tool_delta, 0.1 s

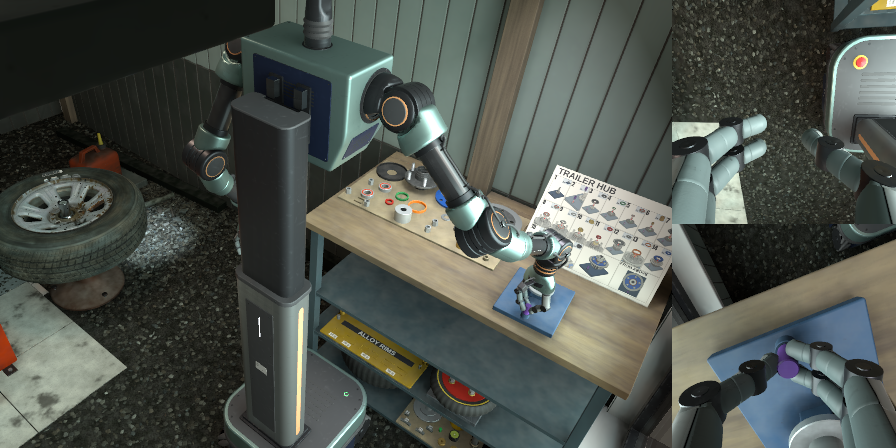R 617 1126 1090, 1 100 2, -57 -1 82, 4, tips 0 -11 144, 12 10 145, -12 11 145. L -240 1311 1475, -10 99 6, 73 12 -67, 30, tips 0 24 145, 12 -23 147, -12 -23 147. Base. Camera 2028, 4 62 79, 100 -6 0

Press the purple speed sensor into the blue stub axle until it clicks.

R501501498500501501496t500532479i500474486m500472486 L501501499500500500501t500500500i500500500m500500500 B500500500
